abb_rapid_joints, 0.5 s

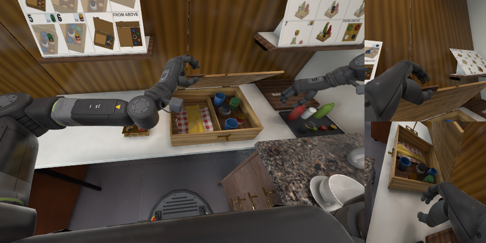R joints 80 74 -72 58 120 -85 -78, 448 -545 183, 0 1 -100, 50 87 1, 28, tips 15 25 124, 24 68 125, 7 69 125, -10 40 66, -21 39 59. L joints 86 31 -92 125 -19 -58 128, 460 -89 357, 50 -78 -38, -64 -3 -77, 23, tips 15 -27 125, 23 -65 125, 6 -65 125, -10 -40 66, -22 -39 60. Torso joints 302. Base. Camera 84 -10 586, 60 -6 -79, -9 -100 0
T_ROB_R: MoveAbsJ [79.6,74.4,-72.4,58.0,120.5,-84.7,-77.8], vmax, fine, tool0;
T_ROB_R: g_MoveTo 28.2;
T_ROB_R: Set_thumb [15.3,25.3,124.2];
T_ROB_R: Set_index [23.8,68.4,125.3];
T_ROB_R: Set_middle [6.5,68.6,125.0];
T_ROB_R: Set_ring [-9.6,40.3,65.7];
T_ROB_R: Set_little [-21.3,38.8,59.2];
T_ROB_L: MoveAbsJ [86.0,30.7,-91.9,125.5,-18.5,-58.3,128.2], vmax, fine, tool0;
T_ROB_L: g_MoveTo 23.1;
T_ROB_L: Set_thumb [14.8,-26.7,124.5];
T_ROB_L: Set_index [23.2,-64.8,125.2];
T_ROB_L: Set_middle [6.2,-64.8,125.5];
T_ROB_L: Set_ring [-9.7,-40.1,65.8];
T_ROB_L: Set_little [-21.5,-39.3,59.6];
Set_torso [302.3];
Set_base [0.0,0.0,0.0];

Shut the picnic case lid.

T_ROB_R: MoveAbsJ [79.8,74.5,-72.4,58.1,120.4,-84.8,-77.6], vmax, fine, tool0;
T_ROB_R: g_MoveTo 28.3;
T_ROB_R: Set_thumb [15.3,24.9,124.3];
T_ROB_R: Set_index [23.8,68.3,125.2];
T_ROB_R: Set_ring [-9.6,41.0,66.2];
T_ROB_R: Set_little [-20.9,38.8,58.5];
T_ROB_L: MoveAbsJ [69.7,28.5,-106.0,128.7,-52.2,-68.9,123.3], vmax, fine, tool0;
T_ROB_L: g_MoveTo 19.1;
T_ROB_L: Set_thumb [14.6,-31.7,123.3];
T_ROB_L: Set_index [23.8,-64.8,125.9];
T_ROB_L: Set_middle [6.2,-64.7,125.4];
T_ROB_L: Set_ring [-9.8,-40.2,66.2];
T_ROB_L: Set_little [-21.2,-39.3,60.0];
Set_torso [300.9];
